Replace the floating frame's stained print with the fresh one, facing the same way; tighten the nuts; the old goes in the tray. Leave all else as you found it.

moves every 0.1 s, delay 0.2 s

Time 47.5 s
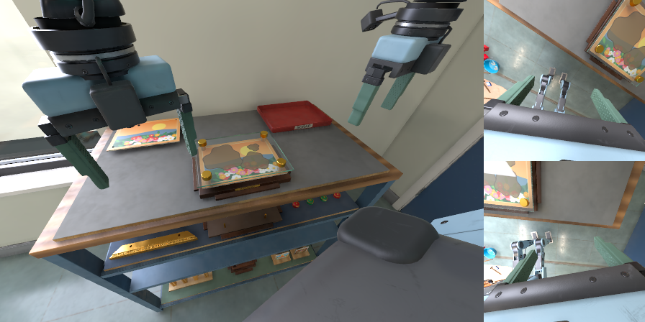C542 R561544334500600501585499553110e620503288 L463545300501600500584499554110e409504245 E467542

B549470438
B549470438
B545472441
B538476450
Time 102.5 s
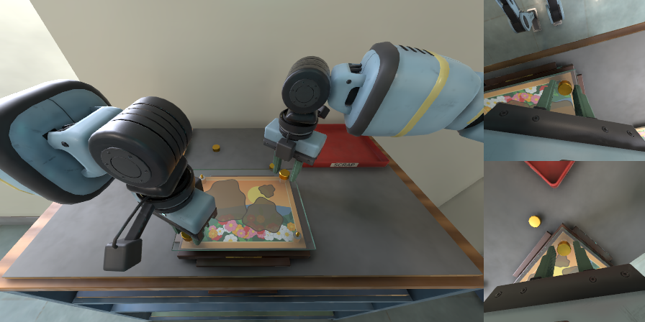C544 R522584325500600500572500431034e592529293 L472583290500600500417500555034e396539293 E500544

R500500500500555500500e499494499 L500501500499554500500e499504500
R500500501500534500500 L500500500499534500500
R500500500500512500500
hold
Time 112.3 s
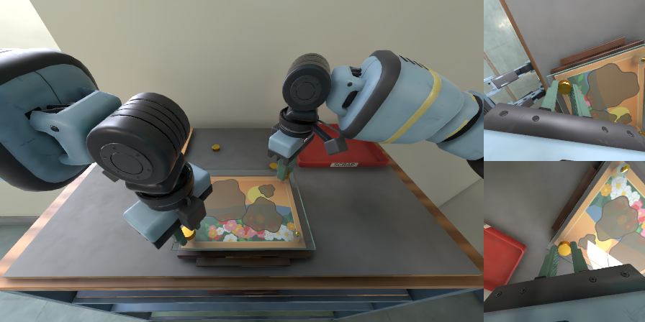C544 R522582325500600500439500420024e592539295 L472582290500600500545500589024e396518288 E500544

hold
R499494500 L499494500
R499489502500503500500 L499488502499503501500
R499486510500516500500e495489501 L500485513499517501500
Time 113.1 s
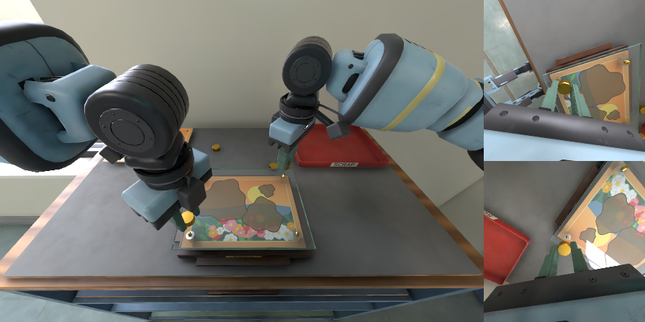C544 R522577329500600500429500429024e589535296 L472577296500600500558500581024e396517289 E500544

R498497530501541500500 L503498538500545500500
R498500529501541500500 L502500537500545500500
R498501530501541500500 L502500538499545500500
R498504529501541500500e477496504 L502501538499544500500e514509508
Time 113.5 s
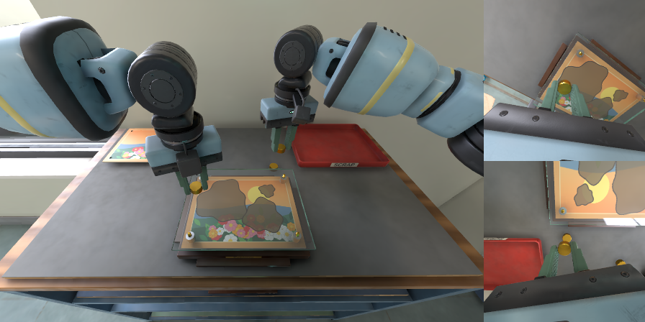C544 R521576342500600500401500485024e582534298 L473575312500600500596500527024e399523292 E500544

R498507528501541500500 L503502537500544500500e515505507
R498509527501541500500 L502505536500545500500
R499515525501542500500 L502512535499546500500
R499522522501543500500 L502519533499546500500
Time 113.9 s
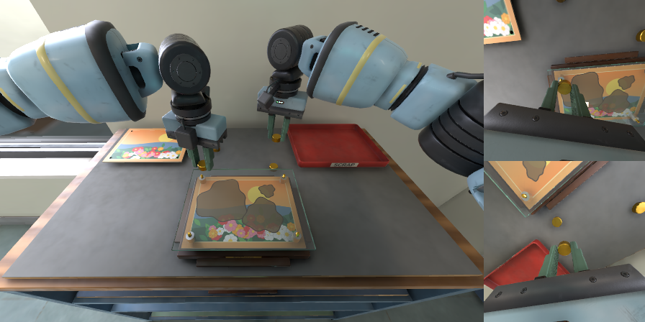C544 R520577355500600500412500547024e572533300 L474576329500600500592500461024e405528296 E500544

R499527516501543500500 L502528526500547500500e511516505
R499528510501542499500 L501533518500547499500e507517504
R499525506501537499500 L501532510500541499500e505520504
R500522502501529500500 L500527504500532500500e503520503
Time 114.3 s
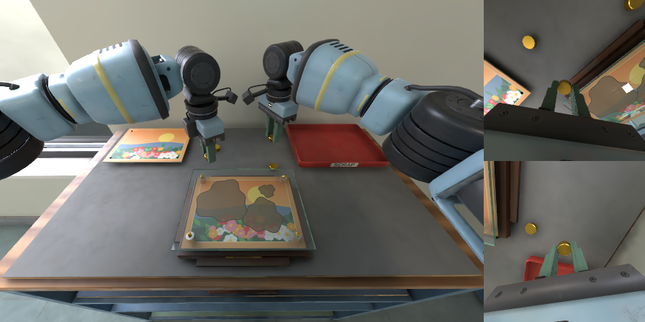C544 R519587365500600499459500591024e562538301 L475584343500600500545500411024e412535299 E500544

R500514501501515500500 L500518501500517500500
R500509500500504500500 L501510500500505500500
R500504500 L500504499
hold
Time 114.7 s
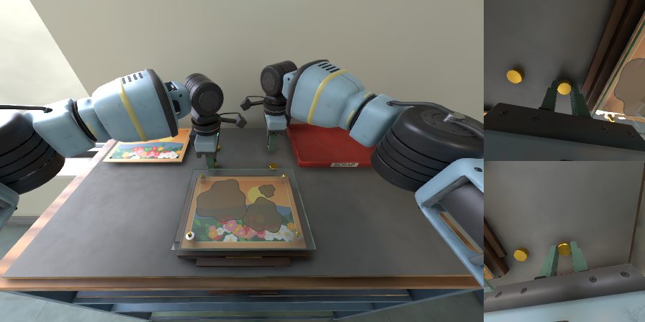C544 R519596366500600500500500600024e560543302 L475596346500600500500500400024e413542300 E500544

hold
L500500500500500500500
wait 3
R500501500500500500510 L500500500500500500510
R500501500500500500505 L500500500500500500506
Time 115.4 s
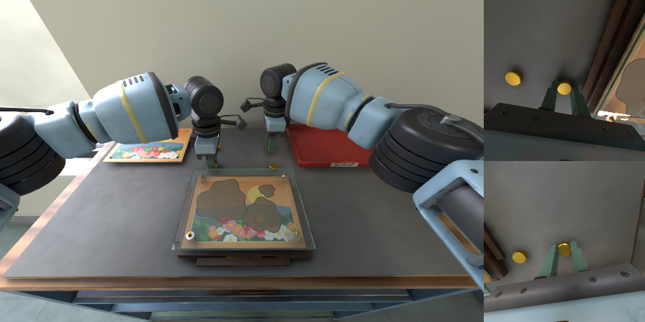C544 R519597367500600500500500600024e560543302 L475597346500600501500501400024e413543300 E500544

hold
hold
R500498500 L500499500
R500494500 L500495500
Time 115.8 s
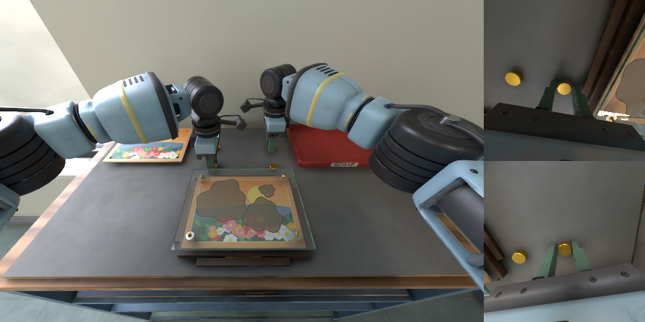C544 R519597367500600500500500600029e560543302 L475597346500600501500501400030e413543300 E500544

R500487499 L500489499
R501475494500500501500 L500481497499500499500
R503466488500500502500 L499474495
R505468477500500502500 L496473489500500499500
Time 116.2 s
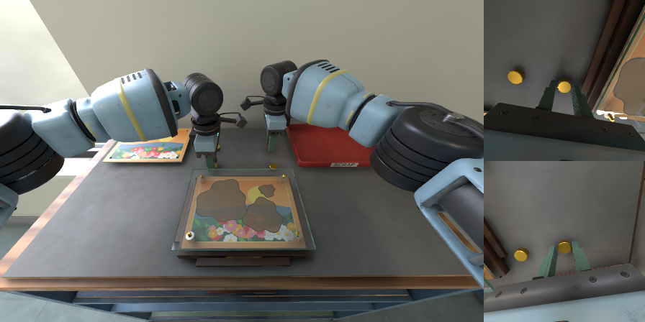C544 R519594366500600500500500600029e561542302 L475594346500600501500501400030e413541300 E500544

R507476465e540488494 L494475482500500498500
R509486458499500502500e545493491 L491481475500500498500
R510493454 L490486471500500498500
R511499453499500502500 L489493468499500498500e475497490
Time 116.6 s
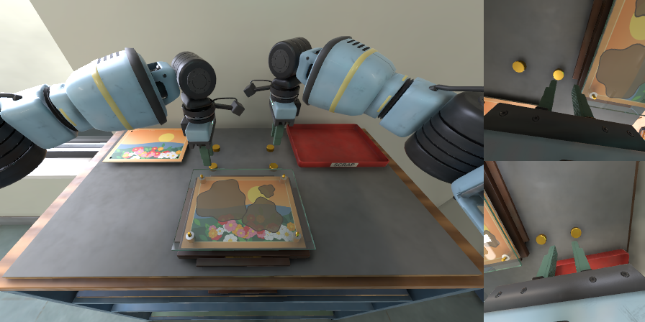C544 R521582357498600501500499600029e574536300 L473583341503600500499500400030e409537298 E500544

R510500453500500502500 L489495468500500498500e476496489
R510502452499500502500 L489499467500500498500e475500488
R510501452499500503500 L489500467499500498500e477501488
R511502452 L488502467499500498500
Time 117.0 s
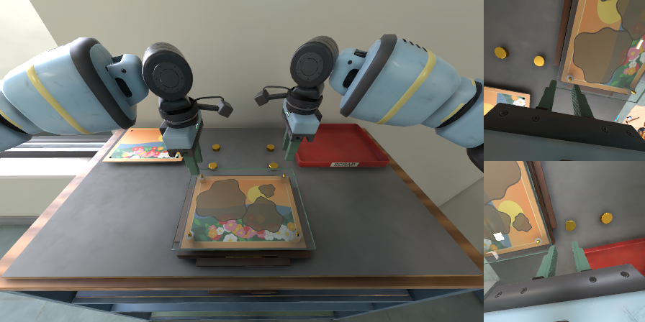C544 R526579336495600501500499600029e592536294 L468579327506600501500501400030e397535294 E500544

R510503453499500502500 L488503468
R509508456499500502500 L489508470499500498500
R509513461499500502500e523505484 L492511474
R505518475 L495516485
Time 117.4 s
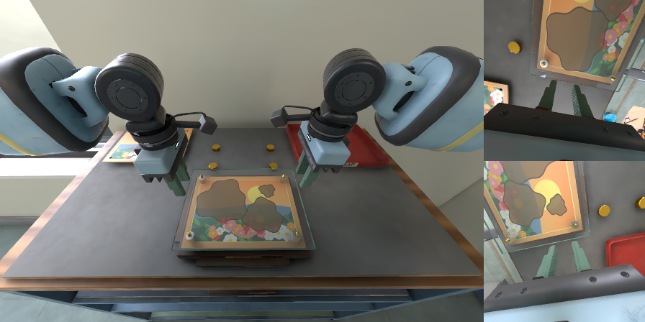C544 R531580315492600501500499600029e606538287 L463579313508600501500501400030e387536288 E500544

R502519491 L498518495
R500513500 L500512500
L500505501
R500501500
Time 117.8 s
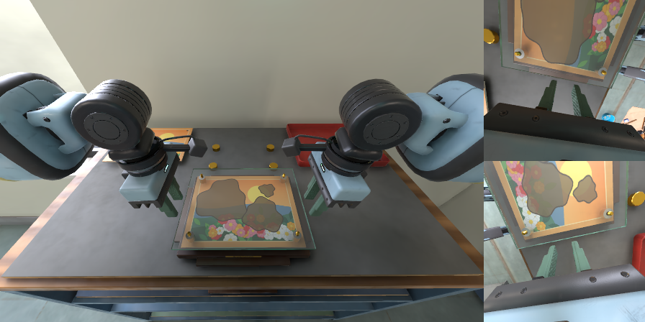C544 R533586304490600501500499600029e612541283 L461585306510600500500500400030e382540285 E500544

hold
hold
R497500500 L503500500
R493500500 L506500500
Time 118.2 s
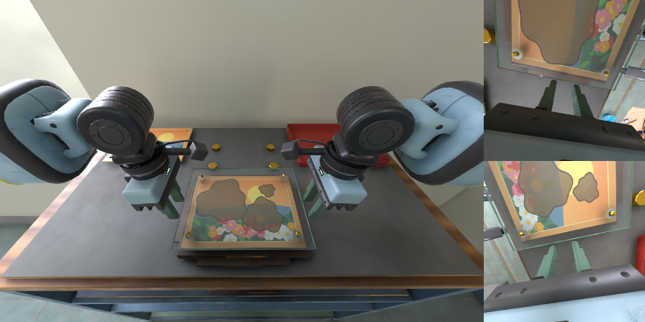C544 R533587304490600500500500600029e612541283 L461587306510600500500500400030e382540285 E500544

R493500500 L507500500
R495500500 L505500500
R496500500 L504500500e502495501
Le500496500
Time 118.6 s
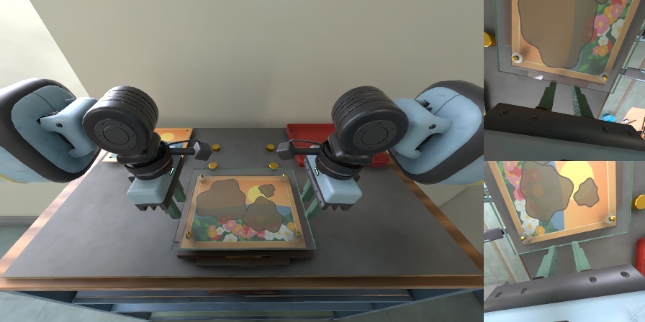C544 R531587304490600500500500600029e610541284 L463587306509600500500500400030e384540286 E500544

hold
L504500500500501498500
hold
R495500500 L506500500
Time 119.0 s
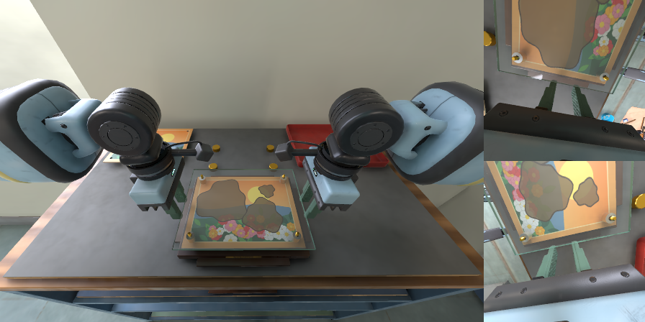C544 R531588304491600500501500600029e610542284 L463587306509600500500500400030e384540286 E500544

R494500500 L507499500
R494497500 L507497500
R493493500 L507493500
R493487500 L507487500
R493483500 L507483499
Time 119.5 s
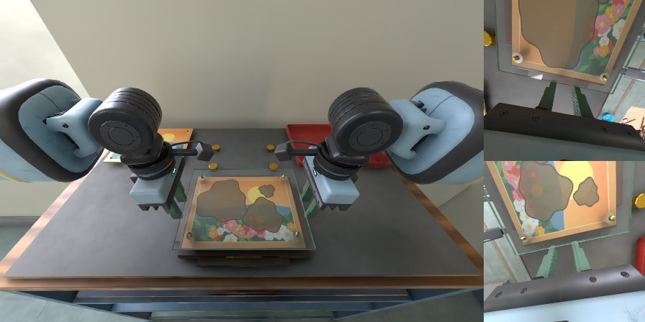C544 R531588304492600500501500600029e610541284 L463587306508600500501500400030e384540287 E500544

R493487499 L507487499
hold
hold
R493499500
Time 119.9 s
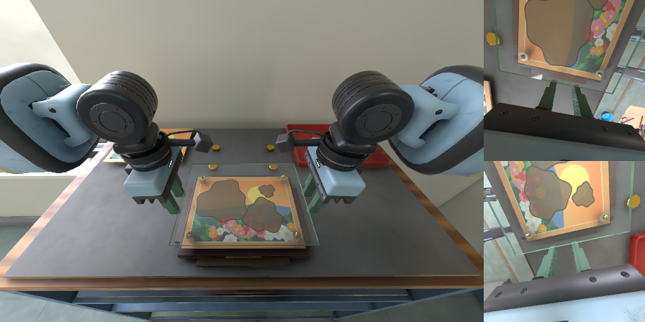C544 R531583304493600500501500600029e609539285 L463582306508600500501500400030e385537287 E500544

R493498501 L507498501
R493493509 L507493509
R493488520 L507488520
R494489534 L507489534
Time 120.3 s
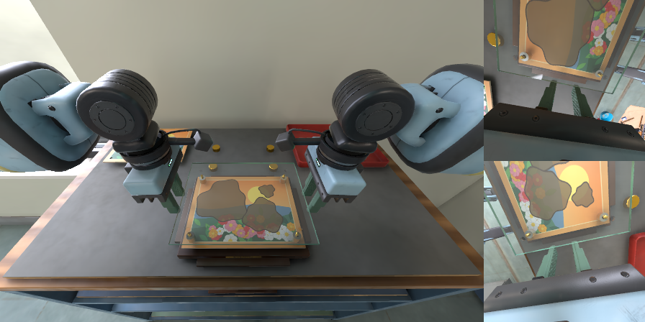C544 R531582305493600500501500600029e609539285 L463581307508600499501499400030e385537287 E500544

R494493547 L507494547
R493497553e480498513 L507498553e519499511
R493499554e477497513 L507499554e524498514
R494498553 L507498553e527499514
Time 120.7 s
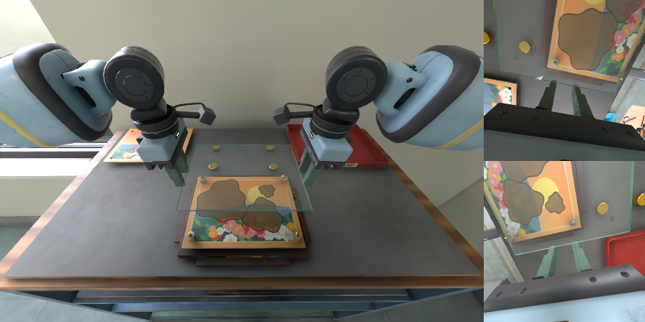C544 R531579322492600500501501600029e604538288 L463578323508600499500499400030e389536290 E500544

R494500553 L507499553e530499514
R494509550 L507508551
R494520545 L507519546
R494531531 L507532532
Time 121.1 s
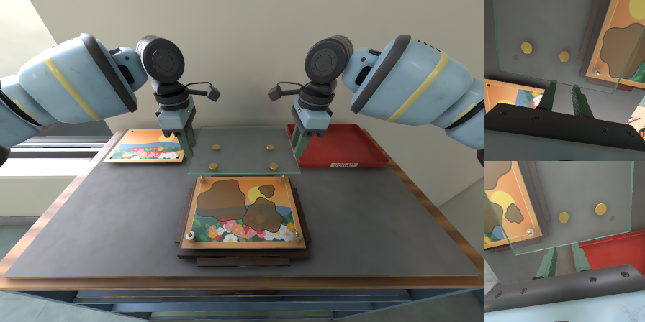C544 R531579345492600499501501600029e594537294 L463579347508600499500499400030e401536295 E500544

R494538517 L507538517
R494532507 L507532506
R493520501 L506520501
R493509499 L506509500
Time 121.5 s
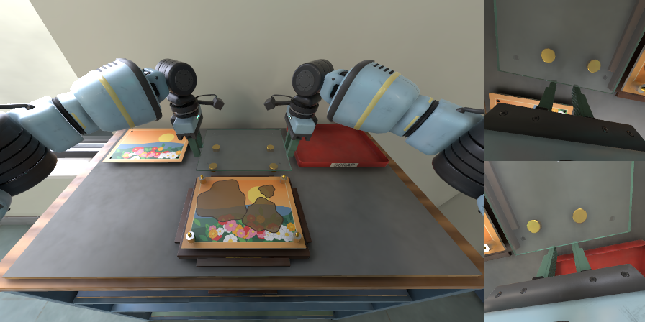C544 R531594357492600499501501600029e585543297 L463593358509600499500499400030e410542299 E500544

hold
hold
R496501499 L503501499
R499501499 L500500499
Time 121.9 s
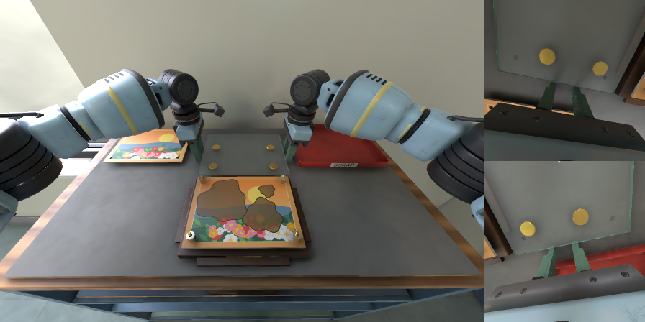C544 R531597357491600500501500600029e585546298 L463596359509600500500500400030e410545299 E500544

R503500499 L497499500
R506498500 L494497500
R505492500e503493499 L495493500e495493499
R501485499e501489500 L499486499
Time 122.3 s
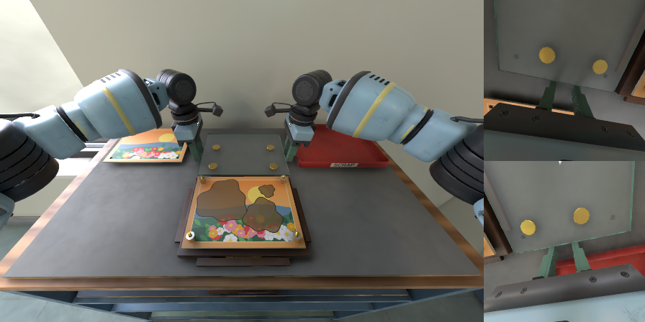C544 R532597357490600500500500600029e586547297 L462596359510600500500500400030e409545299 E500544

R499472496500500499500e498484501 L501472496500500501500
R497461490500500498500e499479500 L503461491500500503500
R492464477500500497500 L507464477500500504500
R488474464500500496500 L511474463500500503500
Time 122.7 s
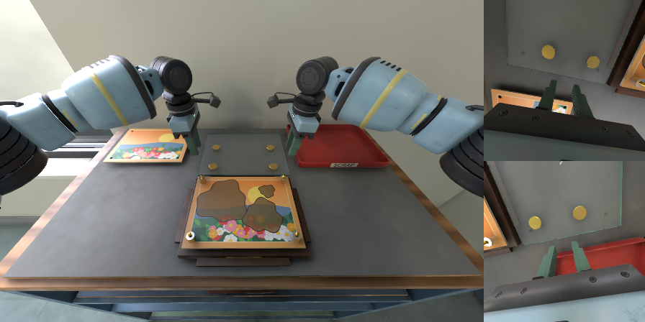C544 R532588356491600500500500600029e587543297 L461587357509600500500500400030e408541298 E500544

R484487456500500496500 L514487455500500503500
R483497453499500497500e511496495 L515498452500500503500
R484508454499500497500e507499497 L515508454500500503500e492499497
R485515458499500497500 L514515459499500503500
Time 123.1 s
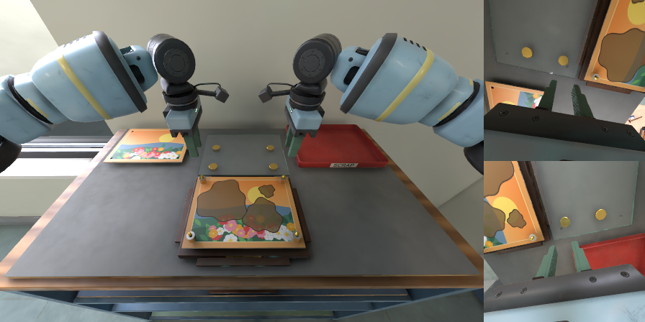C544 R527578339496600501500499600029e590537295 L467578341504600501499501400030e404535297 E500544

R491521475 L509520474499500502500
R497524492 L503524491
R500519500 L500519500
R500512501500500500500 L500512500
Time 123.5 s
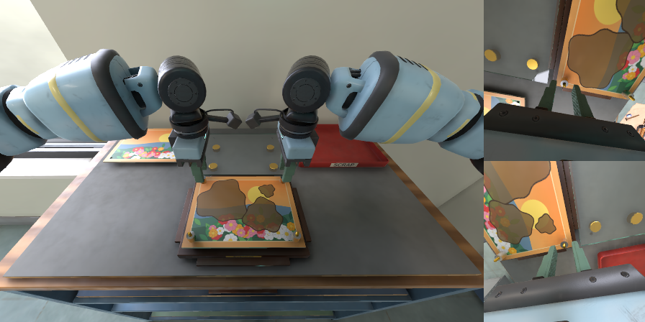C544 R522585325500600500500500600029e592538295 L471584327500600501500501400030e402536296 E500544

L500505500
hold
R500500500
hold
